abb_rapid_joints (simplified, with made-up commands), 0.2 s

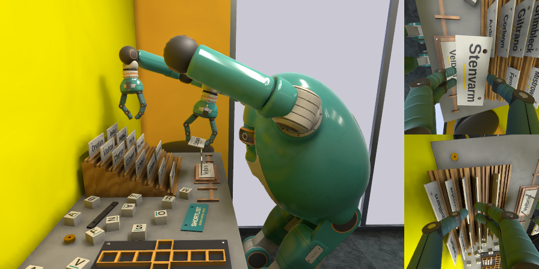R joints 121 62 -70 77 106 -102 -130, 576 -191 213, -4 9 -99, -100 8 5, 12, tips 0 -15 145, 12 14 147, -12 14 146. L joints 141 30 -82 120 -81 83 113, 325 -69 140, 25 2 -97, 96 -13 25, 54, tips 0 36 146, 12 -35 147, -12 -35 147. Torso joints 386. Base. Camera 367 946 414, -5 -97 -24, -100 6 -1
T_ROB_R: MoveAbsJ [120.8,61.8,-70.0,76.7,106.1,-101.8,-130.1], v10, fine, tool0;
T_ROB_R: g_MoveTo 11.9;
T_ROB_R: Set_thumb [0.0,-15.3,145.2];
T_ROB_R: Set_index [11.5,13.7,146.8];
T_ROB_R: Set_middle [-11.5,13.7,146.5];
T_ROB_L: MoveAbsJ [140.9,29.6,-82.4,120.0,-81.4,82.5,112.5], v10, fine, tool0;
T_ROB_L: g_MoveTo 54.2;
T_ROB_L: Set_thumb [0.0,36.3,145.8];
T_ROB_L: Set_index [11.5,-35.0,147.0];
T_ROB_L: Set_middle [-11.5,-35.1,146.7];
Set_torso [385.9];
Set_base [0.0,0.0,0.0];

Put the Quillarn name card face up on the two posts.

T_ROB_R: MoveAbsJ [120.9,63.2,-70.0,78.3,98.7,-97.1,-131.7], v200, fine, tool0;
T_ROB_R: g_MoveTo 12.0;
T_ROB_R: Set_thumb [0.0,-14.8,145.9];
T_ROB_R: Set_index [11.5,13.6,146.8];
T_ROB_R: Set_middle [-11.5,13.3,146.5];
T_ROB_L: MoveAbsJ [138.3,29.9,-81.1,118.2,-77.0,81.8,111.9], v80, fine, tool0;
T_ROB_L: g_MoveTo 51.7;
T_ROB_L: Set_thumb [0.0,34.5,145.5];
T_ROB_L: Set_index [11.5,-33.8,146.9];
T_ROB_L: Set_middle [-11.5,-34.0,146.7];
Set_base [-0.2,-0.2,0.0];
